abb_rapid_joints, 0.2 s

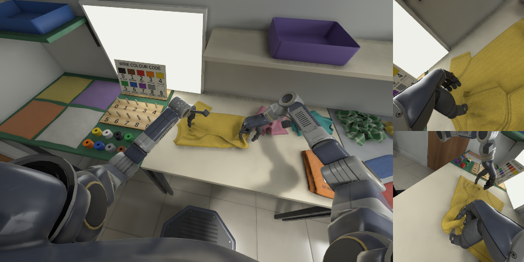R joints 31 62 -70 48 95 -88 -73, 518 -156 817, -25 0 -97, 0 100 0, 26, tips 15 18 125, 15 75 125, 7 43 74, -10 40 66, -21 39 60. L joints 28 37 -56 81 13 -70 30, 584 139 801, -2 0 -100, -100 1 2, 48, tips 15 -16 124, 21 -78 125, 4 -78 125, -12 -78 121, -28 -80 110. Torso joints 561. Base. Head 11 55. Camera 105 14 1411, 56 11 -82, 20 -98 0
T_ROB_R: MoveAbsJ [30.7,61.6,-70.0,48.5,95.2,-88.4,-73.2], vmax, fine, tool0;
T_ROB_R: g_MoveTo 26.0;
T_ROB_R: Set_thumb [14.9,18.4,124.6];
T_ROB_R: Set_index [14.9,75.2,125.4];
T_ROB_R: Set_middle [6.5,43.5,74.5];
T_ROB_R: Set_ring [-9.8,40.5,65.9];
T_ROB_R: Set_little [-21.5,39.2,59.5];
T_ROB_L: MoveAbsJ [27.8,36.6,-55.8,81.0,13.2,-70.2,29.7], vmax, fine, tool0;
T_ROB_L: g_MoveTo 47.6;
T_ROB_L: Set_thumb [14.9,-15.5,124.4];
T_ROB_L: Set_index [20.9,-77.8,125.4];
T_ROB_L: Set_middle [4.1,-78.5,125.3];
T_ROB_L: Set_ring [-12.5,-78.4,121.4];
T_ROB_L: Set_little [-27.8,-80.4,109.5];
Set_torso [560.7];
Set_base [0.0,0.0,0.0];
Set_head [11.3,54.9];

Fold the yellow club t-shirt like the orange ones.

T_ROB_R: MoveAbsJ [32.4,61.4,-69.9,52.2,94.1,-86.8,-72.6], vmax, fine, tool0;
T_ROB_R: g_MoveTo 26.9;
T_ROB_R: Set_thumb [15.0,18.1,124.5];
T_ROB_R: Set_index [14.9,76.2,125.4];
T_ROB_R: Set_middle [5.7,43.2,73.9];
T_ROB_R: Set_ring [-9.8,40.6,65.5];
T_ROB_R: Set_little [-21.3,39.2,59.5];
T_ROB_L: MoveAbsJ [27.5,37.5,-55.4,81.0,13.5,-70.7,29.6], vmax, fine, tool0;
T_ROB_L: g_MoveTo 52.8;
T_ROB_L: Set_thumb [14.8,-12.5,124.4];
T_ROB_L: Set_index [20.9,-80.4,125.4];
T_ROB_L: Set_middle [4.1,-81.5,125.3];
T_ROB_L: Set_ring [-12.5,-80.9,121.4];
T_ROB_L: Set_little [-27.7,-82.9,109.5];
Set_base [0.0,0.1,0.0];
